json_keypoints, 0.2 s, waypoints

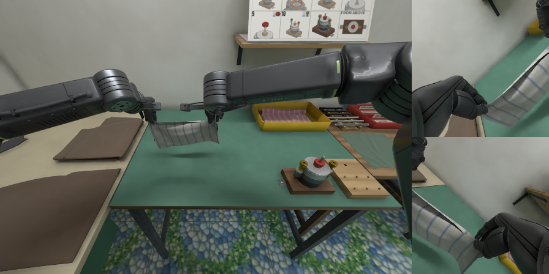R 575 -15 181, 17 0 -99, 99 0 17, 0, tips 14 37 102, 17 49 105, 3 48 105, -11 44 103, -23 46 92. L 577 180 182, 16 0 -99, -99 1 -16, 3, tips 11 -34 105, 16 -44 106, 3 -55 104, -11 -44 103, -23 -46 92. Base. Head 0 40. Camera 139 1 478, 76 0 -65, 0 -100 0
{"right": {"points": [554.3, -15.0, 299.7, 564.9, -15.3, 179.8, 584.6, -15.4, 183.2], "thumb": [14.0, 37.4, 101.9], "index": [16.9, 49.4, 105.3], "middle": [3.1, 48.5, 104.5], "ring": [-10.6, 44.1, 102.5], "little": [-22.9, 45.6, 91.9]}, "left": {"points": [557.8, 179.7, 299.9, 566.2, 179.6, 179.7, 588.7, 179.4, 183.4], "thumb": [11.3, -33.8, 104.7], "index": [16.1, -43.6, 105.8], "middle": [3.3, -54.7, 103.5], "ring": [-10.9, -44.0, 102.6], "little": [-23.3, -46.4, 91.8]}, "base": [0.0, 0.0, 0.000], "head": [0.000, 0.699]}

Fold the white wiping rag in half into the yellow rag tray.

{"right": {"points": [571.6, -43.0, 300.9, 583.9, -43.4, 181.1, 603.6, -43.5, 184.8], "thumb": [14.4, 50.3, 95.9], "index": [17.1, 39.4, 101.9], "middle": [3.5, 43.9, 102.5], "ring": [-10.6, 44.7, 102.5], "little": [-22.8, 45.5, 92.0]}, "left": {"points": [574.2, 152.3, 300.7, 585.8, 152.2, 180.8, 605.9, 152.1, 184.5], "thumb": [15.0, -55.9, 94.9], "index": [16.4, -29.0, 99.6], "middle": [3.3, -54.6, 103.5], "ring": [-10.9, -44.5, 102.6], "little": [-23.6, -46.2, 91.9]}, "base": [0.0, 0.1, 0.000], "head": [-0.002, 0.699]}
